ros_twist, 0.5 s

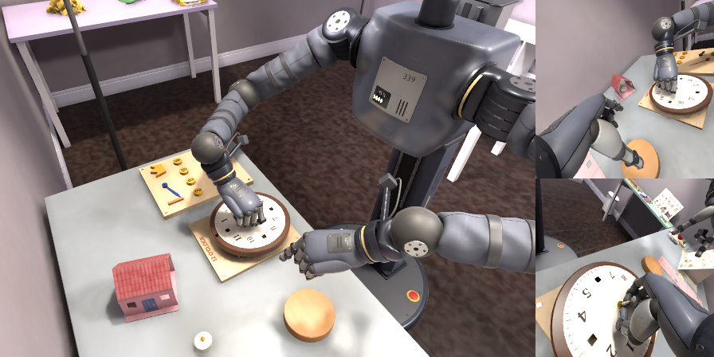R 481 -77 34, 0 0 -100, -29 96 0, 3, tips 18 33 106, 19 58 107, 7 44 66, -10 42 59, -22 41 54. L 486 161 155, -1 -28 -96, -79 59 -16, 65, tips 15 7 124, 15 -101 125, 6 -44 74, -10 -40 66, -22 -39 59. Base. Camera 787 428 726, -43 -60 -68, -82 57 1

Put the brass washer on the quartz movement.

right_twist: {linear: {x: 0.001, y: 0.000, z: -0.006}, angular: {x: 0.00, y: 0.00, z: 0.00}}
right_gripper: {position: 0.016}
right_thumb: {thumb_x: 0.000, thumb_y: -0.018, thumb_z: 0.000}
right_index: {index_x: -0.004, index_y: 0.025, index_z: 0.001}
right_middle: {middle_x: 0.000, middle_y: 0.000, middle_z: 0.013}
right_ring: {ring_x: 0.000, ring_y: 0.000, ring_z: 0.004}
right_little: {little_x: 0.002, little_y: -0.004, little_z: 0.006}
left_twist: {linear: {x: 0.000, y: 0.000, z: 0.000}, angular: {x: 0.00, y: 0.00, z: 0.00}}
left_gripper: {position: 0.065}
left_thumb: {thumb_x: 0.000, thumb_y: 0.000, thumb_z: 0.000}
left_index: {index_x: 0.000, index_y: 0.000, index_z: 0.000}
left_middle: {middle_x: 0.000, middle_y: 0.000, middle_z: 0.000}
left_ring: {ring_x: 0.000, ring_y: 0.000, ring_z: 0.000}
left_little: {little_x: 0.000, little_y: 0.000, little_z: 0.000}
cmd_vel: {linear: {x: 0.000, y: 0.000}, angular: {z: 0.000}}
